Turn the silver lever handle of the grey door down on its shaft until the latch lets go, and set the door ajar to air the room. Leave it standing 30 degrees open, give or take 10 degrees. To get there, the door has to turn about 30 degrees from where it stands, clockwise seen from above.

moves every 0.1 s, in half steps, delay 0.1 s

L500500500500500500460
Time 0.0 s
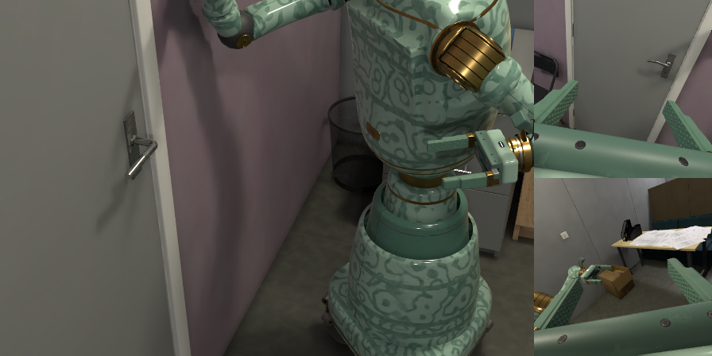C536 R490669643545507411411509455110e478731721 L570725568401509493493503600110e659759622

L497504497506500501460
L487510495514500503460
R502498500 L475518492521502505500
L466524488529504507500
L460526489535504508500
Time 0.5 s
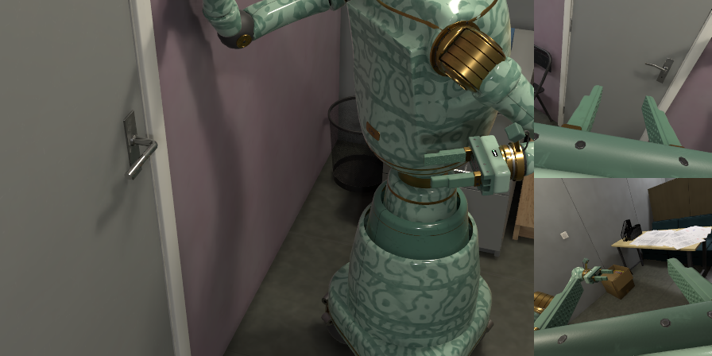C536 R490669643545507411411509455110e478731721 L566729567400507495494490599052e657760621

L455526492536504506500
L450526495536506504500
L445526498536508504500
L440524501534508502500
L437520504535510500500
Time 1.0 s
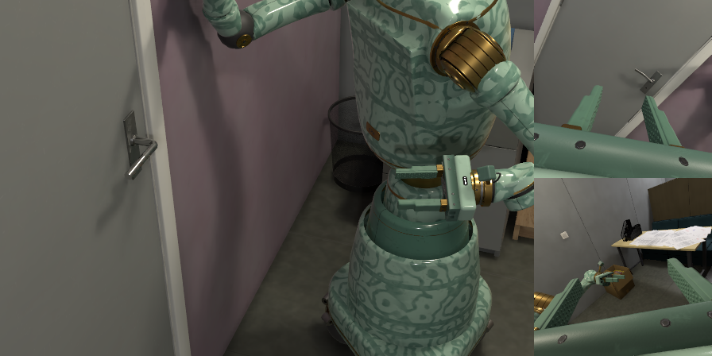C536 R490669643545507411411509455110e478731721 L553736565400502502501460592052e652764613

L432518509535512500500
L427516512533512497500
L424514517534512495500
L421512523532514495500
L418508526530514493500
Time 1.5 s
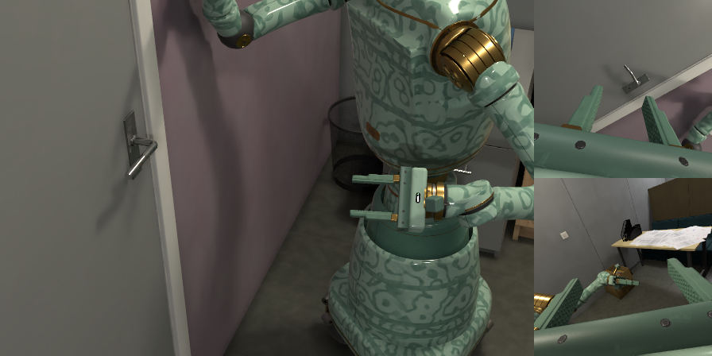C536 R490669643545507411411509455110e478731721 L531741568401500515511430570052e643764601

L415504532531514489500e444490442
L411500537530516486500e438484441
L408498542528516486500
L411496547526516483500
L412494552525514479500
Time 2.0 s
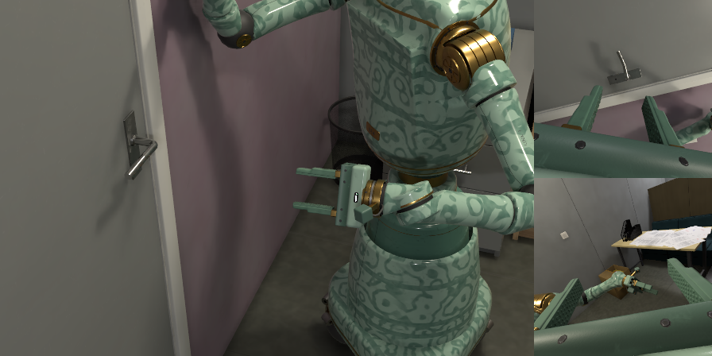C536 R490669643545507411411509455110e478731721 L506742578405504531511412546052e626760584

L414490554522512476500e415468452
L415488556518512475500
L417488559514510475500
L418488561513508472500
L420488562510504467500
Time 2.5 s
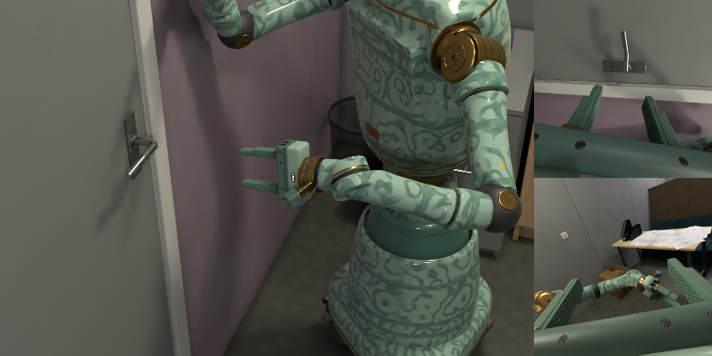C536 R490669643545507411411509455110e478731721 L481740594412519544494404528052e602752572

L423486560504498464500
L428486553500492465500
L432488544497488467500
L440488529493482470500
L447486517489476475500
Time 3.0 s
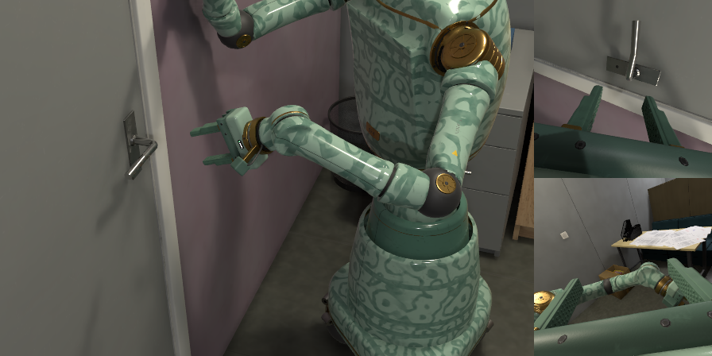C536 R490669643545507411411509455110e478731721 L460737608420545540462411525052e573742572

L456486504488474479500
L466486496489474483500
L475484492490478490500
L484486490491482494500
L492492492495488497500
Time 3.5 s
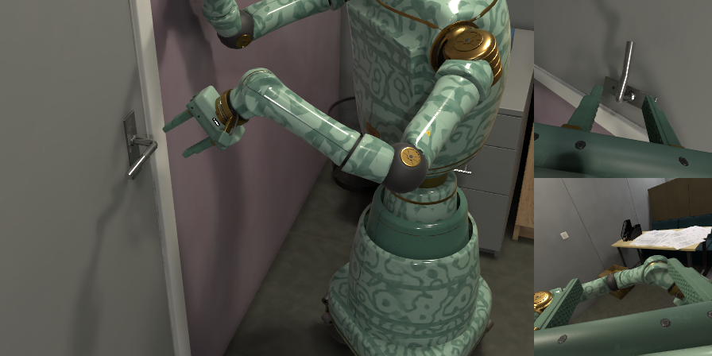C536 R490669643545507411411509455110e478731721 L450734608422560517443421522052e557731576

L497496497
hold
hold
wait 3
L504498501
hold
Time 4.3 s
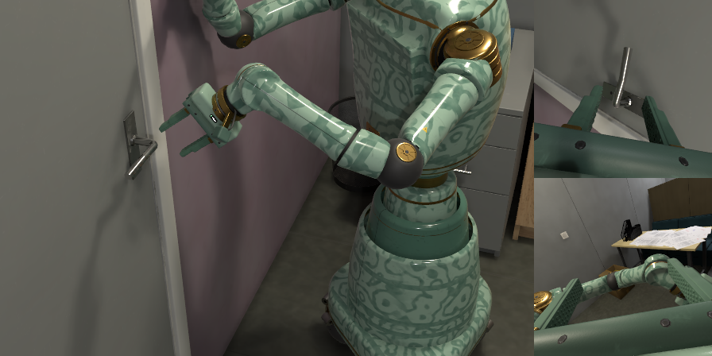C536 R490669643545507411411509455110e478731721 L449733607422561513442421521052e555729577

hold
L498502502
L480516508
L458530513500500502500
R500500502 L441544515
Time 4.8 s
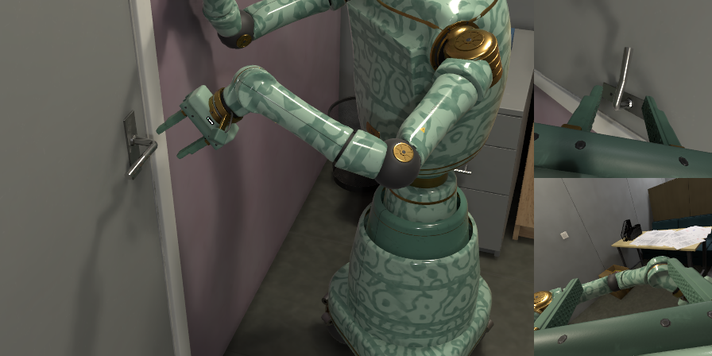C536 R490669643545507411411509455110e478731721 L446736608422561513442421521052e554729578

L435550516
L440546513498500502500
L451538509
L466526506
L478516505500500500500
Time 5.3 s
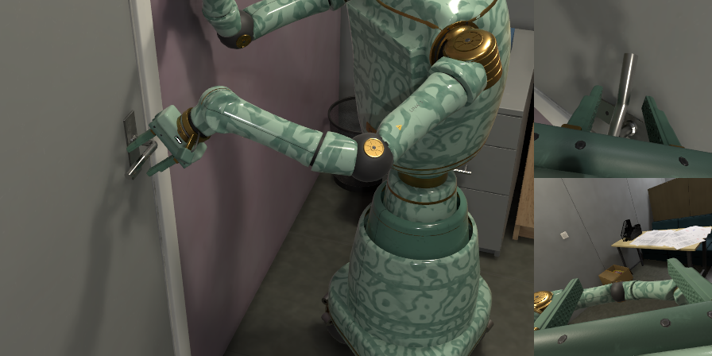C536 R490669643545507411411509455110e478731721 L430748611422561513442421522052e543733589

L491506502
L498500500
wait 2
L502498502500500500460
L502498500500500500460
L502498500500500500460
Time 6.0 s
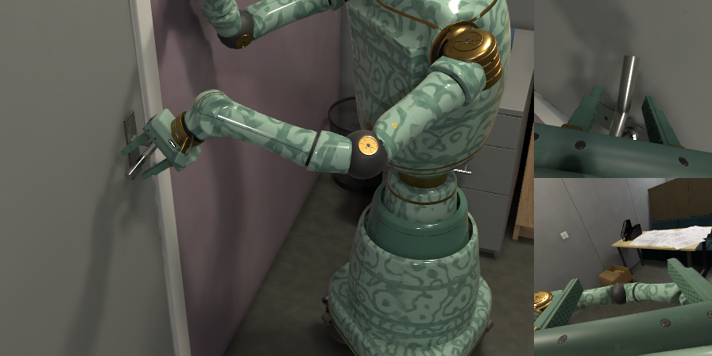C536 R490669643545507411411509455110e478731721 L428749612422561513442421522052e541733592

hold
hold
hold
L502500500500500500474
hold
hold
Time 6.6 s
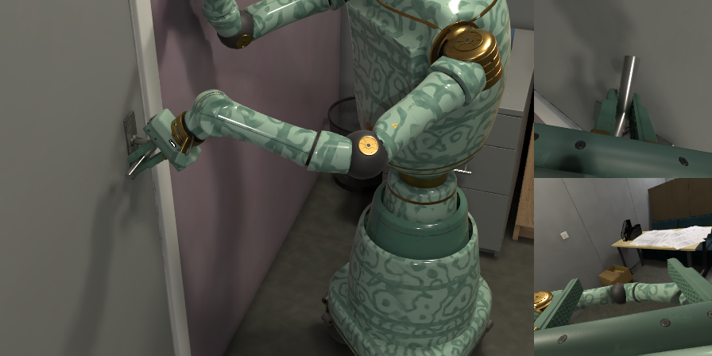C536 R490669643545507411411509455110e478731721 L428749612422561513442421522016e541733592

hold
L500500500502500500500
L500504502509500498500
L502510502518500494500
L501514504527500492500
L503516507531500489500
L503518507533500489500
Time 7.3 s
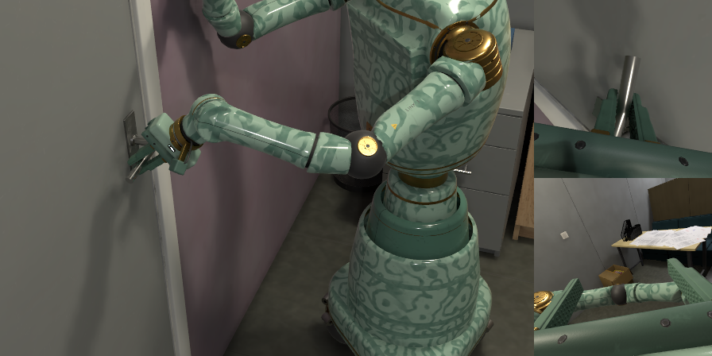C536 R490669643545507411411509455110e478731721 L429751612425562521439422512016e540734593

L502518509533500489500
L504516509533498489500
L504516509534498487500
L504514511529498488500
L504512509525498491500
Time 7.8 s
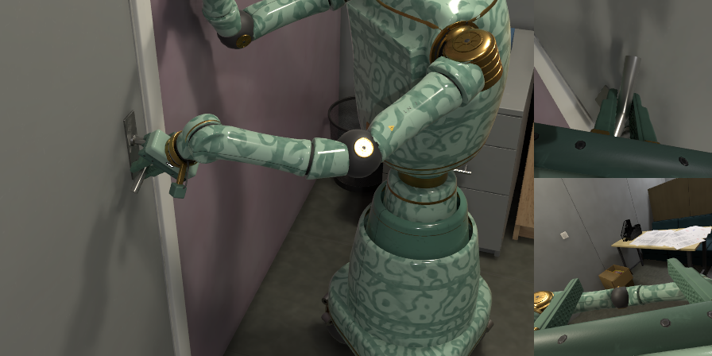C536 R490669643545507411411509455110e478731721 L430756615432560542430430488016e539735596

L507508504518500494500
L513504499512500494500
L525502491505502497500
L536500486502506498500
L552500477500508498500
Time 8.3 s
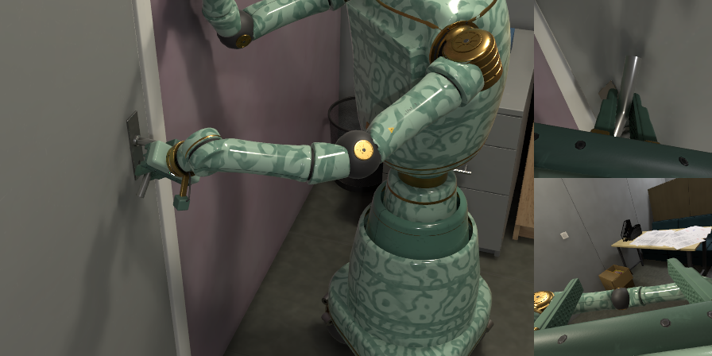C536 R490670643545507411411509455110e478731721 L432758615436557551426436479016e540737595

L565500468500512498500
L577498458496514501500
L583496449491516502500
L584496446488516506500e564508453
L581494443486516509500e563504457
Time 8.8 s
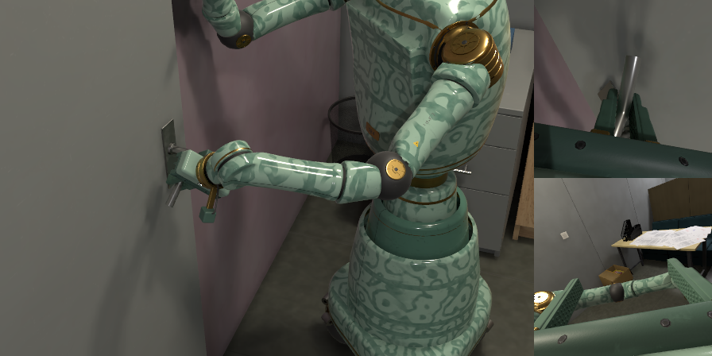C536 R490670643545507411411509455110e478731721 L451758605442558557425434491016e554740583

L577492440481514510500e566496456
L574490437479514512500e565492459
L573488435478516514500
L571486432478516515500
L570486430478516517500
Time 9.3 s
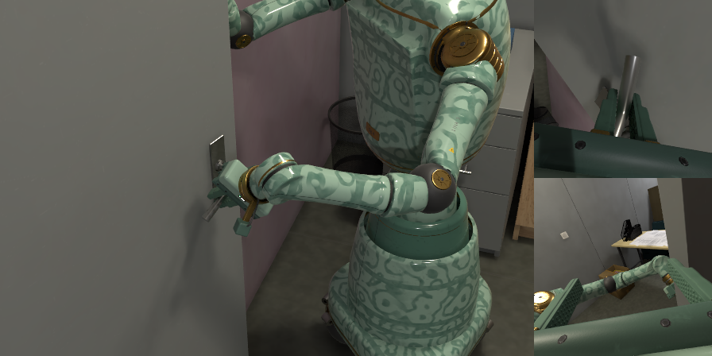C536 R490670643545507411411509455110e478731721 L470755589444561556432427512016e572739571

L566486429479516518500
L561486430479514518500
L554486434481512518500
L546488445484510517500
L535488457486508515500
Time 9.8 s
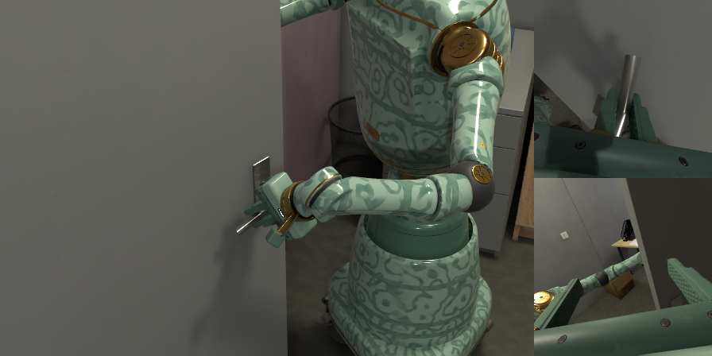C536 R490669643545507411411509455110e478731721 L489751567442562553451422539016e587734565

L523492470489506512500
L514494483492504508500
L508496494
hold
hold
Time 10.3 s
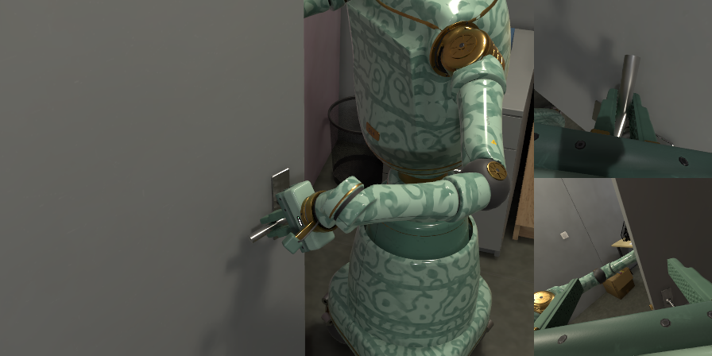C536 R490670643545507411411509455110e478731721 L495750559439561551461421547016e592732564

L502496502498500502540
hold
hold
hold
L500496498
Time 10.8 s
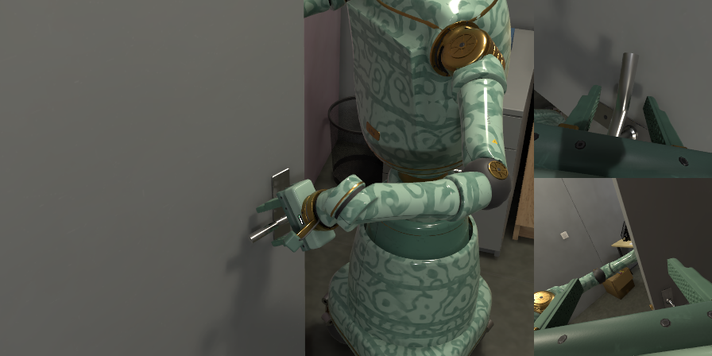C536 R490669643545507411411509455110e478731721 L495749559439561551461421547056e592732564

L512486492
L525474481
L540460468
L553448457
L560442452
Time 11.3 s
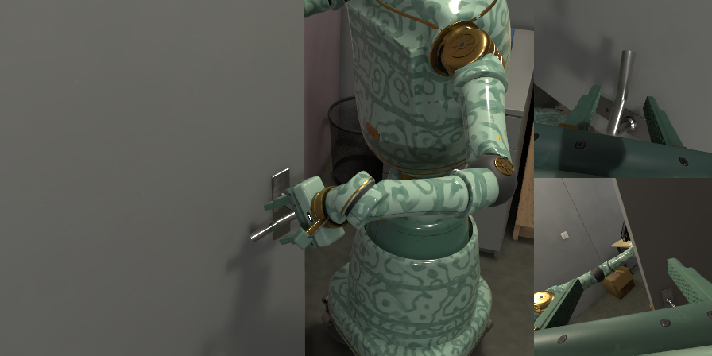C536 R490669643545507411411509455110e478731721 L500744555439561551461421547056e595728563

L558442454
L550450462498502500500
L537462472
L525474479500500500500
L517484489
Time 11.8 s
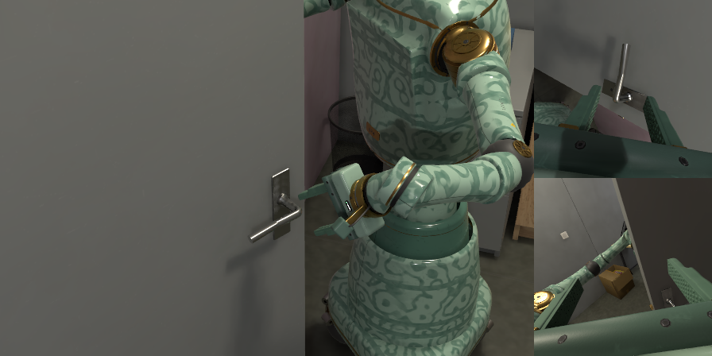C536 R490669643545507411411509455110e478731721 L514730543439561550461421548056e600720561

L509492496
hold
hold
hold
hold
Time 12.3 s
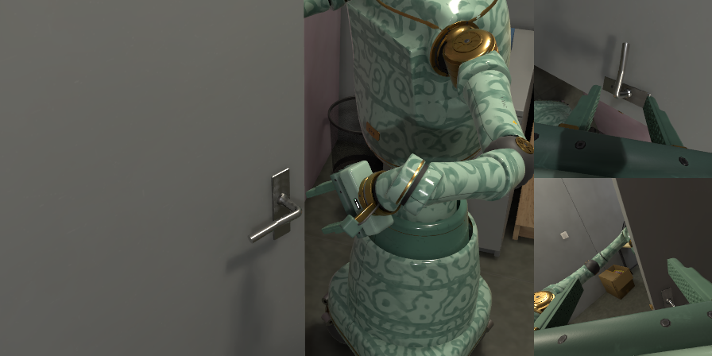C536 R490669643545507411411509455110e478731721 L516728542439561551461421548056e600718561

hold
hold
hold
hold
hold
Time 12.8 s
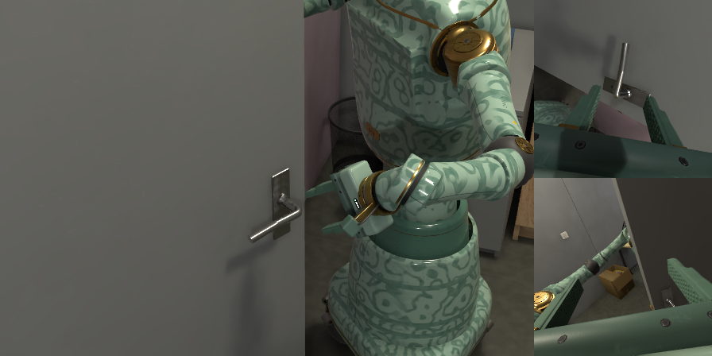C536 R490669643545507411411509455110e478731721 L516728542439561551461421548056e600718561

done
